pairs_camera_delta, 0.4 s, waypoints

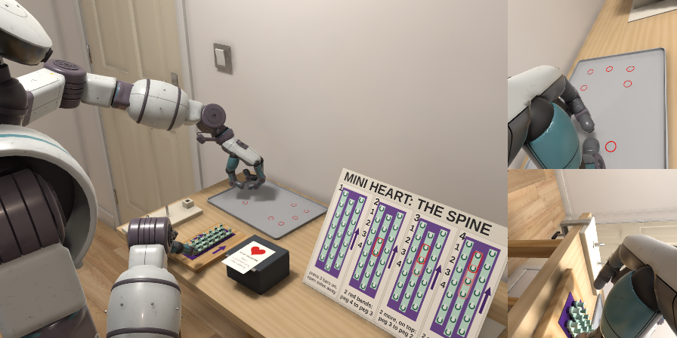R -191 193 1365, 55 31 78, -71 -33 63, 46, tips 21 13 152, 21 103 153, 8 55 93. L -21 64 1667, 3 94 33, -97 -5 24, 2, tips 24 -39 132, 27 -70 134, 9 -54 91. Camera 832, -5 -90 -44

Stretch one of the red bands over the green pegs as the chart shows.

R: position x=+2 y=+25 z=+19 rotation rx=+0.1 ry=-0.2 rz=-0.6 grip=+1 thumb thumb_x=+0 thumb_y=+0 thumb_z=+0 index index_x=+0 index_y=+0 index_z=+0 middle middle_x=+0 middle_y=+0 middle_z=+0 | L: position x=+0 y=+0 z=+0 grip=-2 thumb thumb_x=+0 thumb_y=-4 thumb_z=+0 index index_x=+0 index_y=+0 index_z=+0 middle middle_x=+0 middle_y=+0 middle_z=+1
